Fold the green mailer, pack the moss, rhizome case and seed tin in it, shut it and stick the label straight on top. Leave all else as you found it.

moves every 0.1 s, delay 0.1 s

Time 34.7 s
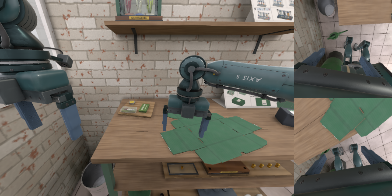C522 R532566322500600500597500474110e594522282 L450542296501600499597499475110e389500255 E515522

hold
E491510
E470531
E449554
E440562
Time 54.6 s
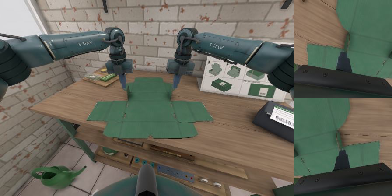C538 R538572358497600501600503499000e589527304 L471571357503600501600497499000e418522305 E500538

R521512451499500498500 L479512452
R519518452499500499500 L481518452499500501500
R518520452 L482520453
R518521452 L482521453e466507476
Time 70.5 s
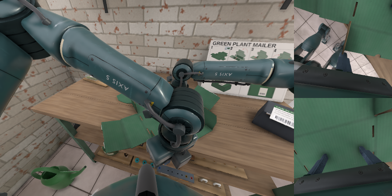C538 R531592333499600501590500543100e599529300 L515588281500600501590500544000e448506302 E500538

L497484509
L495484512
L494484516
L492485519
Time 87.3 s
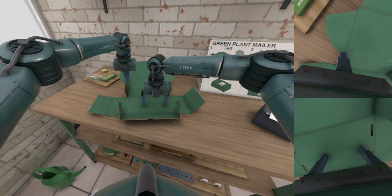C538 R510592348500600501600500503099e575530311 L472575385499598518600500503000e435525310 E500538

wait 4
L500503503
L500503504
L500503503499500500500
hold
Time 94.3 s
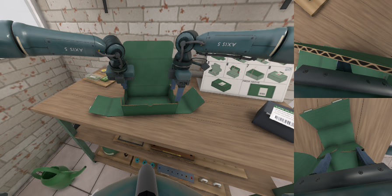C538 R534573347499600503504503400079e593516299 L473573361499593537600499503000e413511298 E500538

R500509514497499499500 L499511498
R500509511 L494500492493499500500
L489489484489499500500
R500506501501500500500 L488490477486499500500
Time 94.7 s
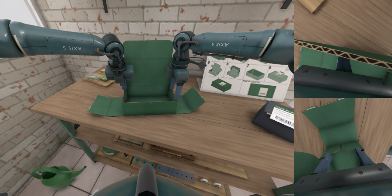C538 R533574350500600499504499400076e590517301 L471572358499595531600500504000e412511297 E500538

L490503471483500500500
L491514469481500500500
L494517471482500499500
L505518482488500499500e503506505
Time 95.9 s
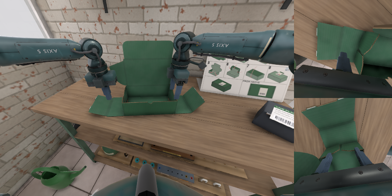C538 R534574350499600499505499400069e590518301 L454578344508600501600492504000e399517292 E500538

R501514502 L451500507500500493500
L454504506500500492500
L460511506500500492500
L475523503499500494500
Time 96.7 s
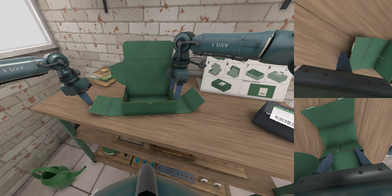C538 R534574350499600499505499400068e590518301 L429588346525597502597475504000e381530279 E500538

L501504501
hold
hold
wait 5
L510501501500500490500e496503495
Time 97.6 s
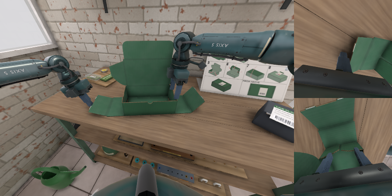C538 R534574350499600499505499400068e590518301 L429590346526597502597474504000e381531279 E500538

L518501501501500479500e492510491
L517500501501500475500
L514497501501500475500
L521491502500500476500
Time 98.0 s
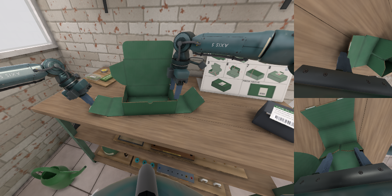C538 R534574350499600499505499400068e590518301 L434589346548588503588452503000e378534276 E500538

L524484503500500479511
L523475502
L520470502500500500525
L520471502500500505500
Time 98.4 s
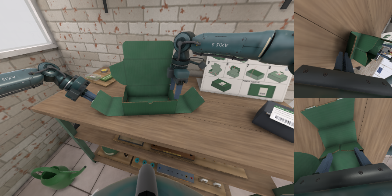C538 R534574350499600499505499400069e590518301 L442582347570571504571430503010e377538275 E500538

L519477502500500505521e508483508
L521483502500500501500
L525487502500500498520
L528492502499501494500
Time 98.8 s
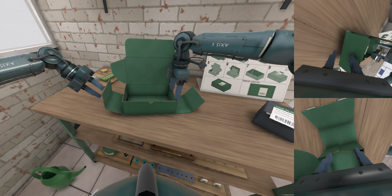C538 R534574350499600499505499400070e590518301 L450571347567574504574433503040e380533278 E500538

R501514502501501499500 L532496502500501491509
L538500503500500489500
L542503503500500490500e509505513
L538507503e512499515
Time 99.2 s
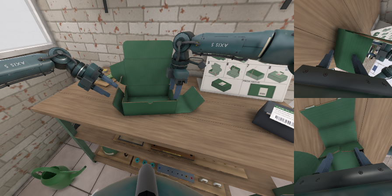C538 R533574350500600500505500400068e590518301 L464569347575566504566425503058e382534282 E500538

L530508502500501501500
L516507502500500503500
hold
L501502502
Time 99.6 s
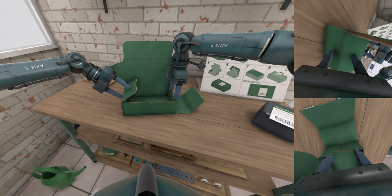C538 R533574350499600500505500400068e590518301 L476571348577564504564423502058e387533287 E500538

hold
L501502502500500502495
L501506503502498511500
L502512504505495520495
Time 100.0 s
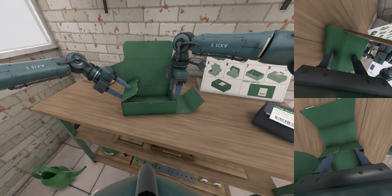C538 R533574350500600500505500400068e590518301 L476571348576565504564424503053e387533288 E500538

L502515505507493524500
L500516505508493525495
L500517505510493524500e525464505
L499519505510494524493
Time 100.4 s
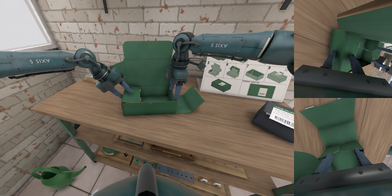C538 R533574351500600499505499400068e590518302 L477576349552584517585447503044e393522290 E500538

L499519505511495524495
L499519506511496524490
L497518505511497524491e536483512
L496515504509498523483e531494514
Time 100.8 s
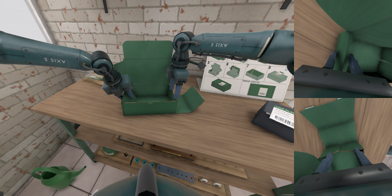C538 R533574350499600499505499400068e589518301 L476583350519592534598478504035e407508293 E500538

L496510503505499515500e517501509
Re502501499 L496505502502500505484
L496503502
L497503502
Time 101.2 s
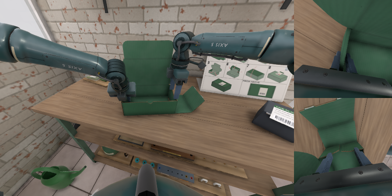C538 R533574350499600499504499400068e589517301 L474586351497590543600500505017e414506296 E500538

hold
hold
L498503502499500501497
hold
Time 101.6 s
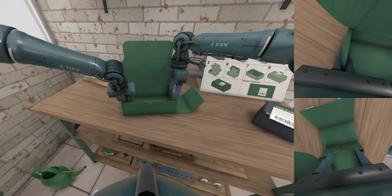C538 R533574350499600499504499400068e589517301 L473586351499590543600499505011e413507296 E500538

hold
hold
hold
R502512502 L499509502
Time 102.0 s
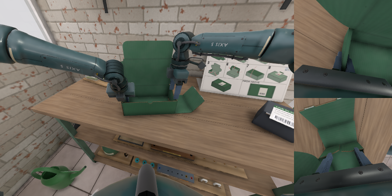C538 R533574350499600499504499400068e589517301 L473586351498590543600500505009e413507296 E500538

R502510502 L499516502499500500496
L499523502499501500508
L499526501e498517509
L499528501e497518509
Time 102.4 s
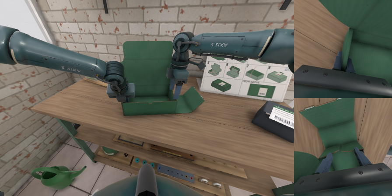C538 R533574351500600499504500400068e589517302 L473587351498590544600500505010e414507297 E500538

L499525501e497518508
L499524502e498515507
hold
hold
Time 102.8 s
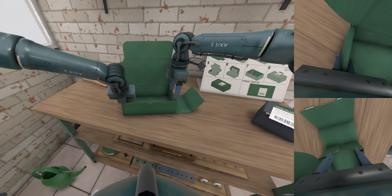C538 R533574351499600499504499400068e589517302 L473589351498591542600500506010e412511298 E500538

hold
L499524503
L499526503
hold
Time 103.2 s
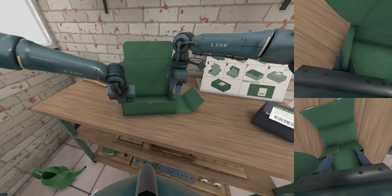C538 R533574351499600500504500400068e589517302 L473590351498591542600500506009e412511298 E500538

L499526503
hold
hold
hold
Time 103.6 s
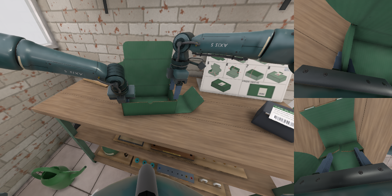C538 R533574351499600500504500400068e589517302 L473590351498591542600500506009e412511299 E500538

hold
hold
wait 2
L499514503
L499504503502501501510
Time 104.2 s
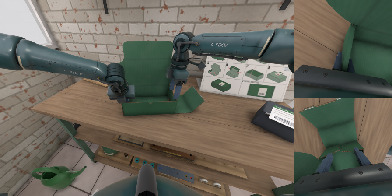C538 R533574351499600500504500400068e589517302 L473590351498591541600500506009e412511298 E500538

L499496504502501501504
L500491504503501500495
L500492503502501500489
hold
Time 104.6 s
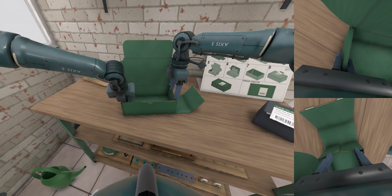C538 R533574350500600499504499400068e589517301 L473587351498591542600500505010e412510297 E500538

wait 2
L500500502501501499497
R501510502 L499501502
L499508502
L499517501
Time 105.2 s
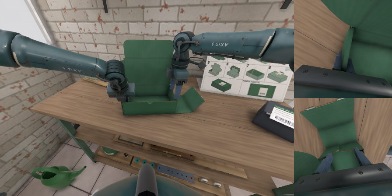C538 R533574350500600499504499400068e589517301 L473587351497591542600501505009e412510297 E500538

L500524501
L499532501
L499533500498501500506
hold
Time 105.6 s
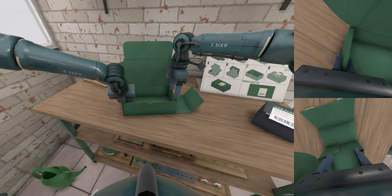C538 R533574351500600500504500400068e589517302 L473589352498589545600500506009e412512299 E500538

hold
hold
hold
hold
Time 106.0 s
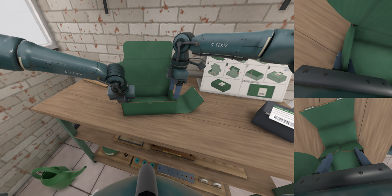C538 R533574351499600500504500400068e589517302 L473590351498591542600500506009e412512299 E500538

hold
hold
hold
R507495503500495499490 L501521501
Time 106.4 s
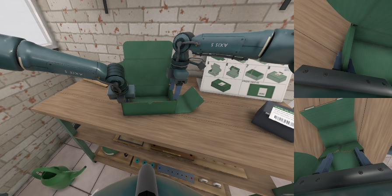C538 R533574351499600500504500400068e589517302 L473590351498591542600500506009e412512299 E500538

R513481503500489500479 L502515500501500501500e506500503
R521479501501481502500 L503509500
R529488498502473503478 L503503500
R534497497502469504500 L503502500502499500500
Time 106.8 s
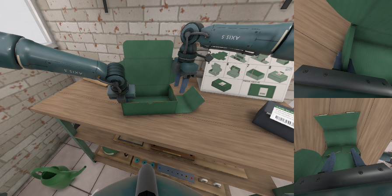C538 R540567350498600500524500403044e593516298 L474589350498591541600500506009e412511297 E500538

R535500496501468504485
R534501497501468504500
R534503499502469505489
R532506503506470508500e526513481
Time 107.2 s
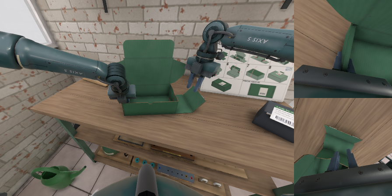C538 R555567349492600500565506424020e605521292 L474589350497591542600500506009e413511297 E500538

R530509507508471512492
R527511509509472514500
R524515510510473515494
R517524510513477518500
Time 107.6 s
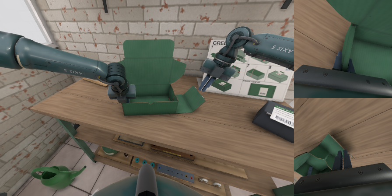C538 R566570351476597504586523454005e616528284 L474589350497591542600500506009e412511297 E500538

R509532510514483521500
R498535508510491523500
R489531506504497522500
R489522504501499517500
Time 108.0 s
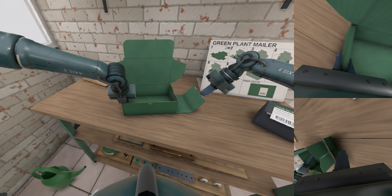C538 R569583355444582511580557483000e623540278 L474589350497591542600500506009e412511297 E500538

R493513502501499510500
R496506501500500505500
R498503500
hold
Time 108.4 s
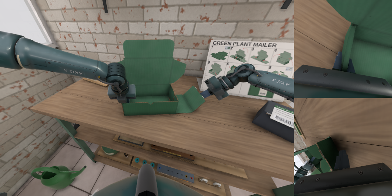C538 R566588355433573511572568484000e624546277 L474589350497591542600500506009e413511297 E500538

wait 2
R500501500
R500501499
hold
R501500500
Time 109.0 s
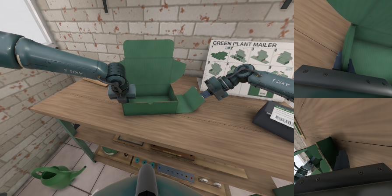C538 R566588355433574511572568484000e624546277 L474589350497591542600500506009e413511297 E500538

hold
hold
R489491499502498499510e499494501
R478482498503497498517e497489504
R477477498504494497500
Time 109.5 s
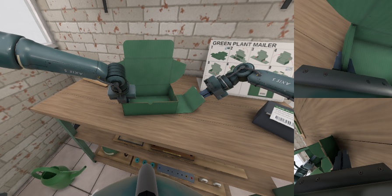C538 R563586355434574511573567486007e624545277 L474590350497591542600500506009e412511297 E500538

R484478498503491497519
R486481498502490498500
R485485498501490500519
R482489498500490503500
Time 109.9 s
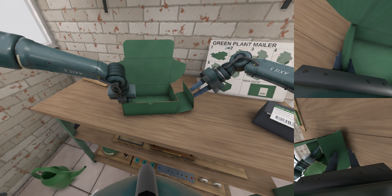C538 R556577354435576506576565498035e621541281 L474589350497591542600500506009e412511297 E500538

R480492497498492505517
R476496497497494508500
R472499497497496511504
R467501498498498511500
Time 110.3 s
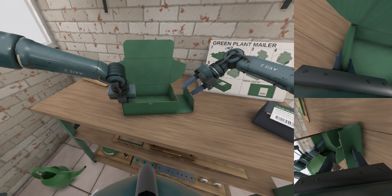C538 R547574353428570497570572504058e617541286 L474589350497591542600500506009e413511297 E500538

R464500498498499509500e492505509
R469496498499500504500e492499509
R477493498500500499500e493494507
R488494499501500498500e495493505
